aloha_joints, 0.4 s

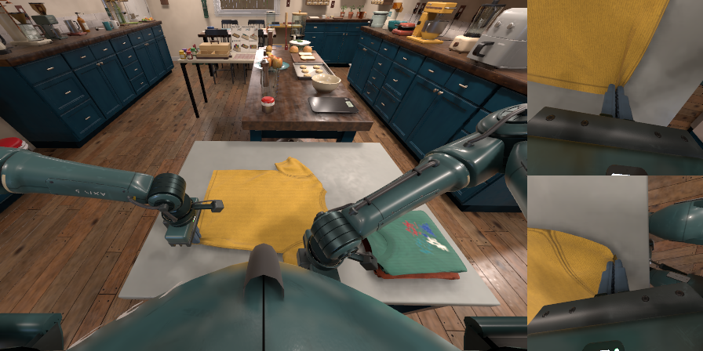R joints 94 31 -126 139 65 -66 21, 242 -118 814, 1 0 -100, -100 -2 -1, 2. L joints 97 49 -125 127 -105 64 -10, 329 193 815, 0 0 -100, -100 0 0, 3. Torso joints 371. Base. Head 0 46. Camera 109 0 1300, 69 0 -72, 0 -100 0
[1.686, 0.853, -2.178, 2.213, -1.834, 1.118, -0.178, 0.02, 1.639, 0.543, -2.196, 2.418, 1.136, -1.154, 0.366, 0.02, 0.371, 0.000, 0.000, 0.000, 0.000, 0.804]

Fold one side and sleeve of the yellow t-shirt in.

[1.682, 0.848, -2.176, 2.198, -1.833, 1.114, -0.187, 0.00, 1.638, 0.550, -2.201, 2.403, 1.136, -1.144, 0.348, 0.00, 0.371, 0.000, 0.000, 0.000, -0.002, 0.803]
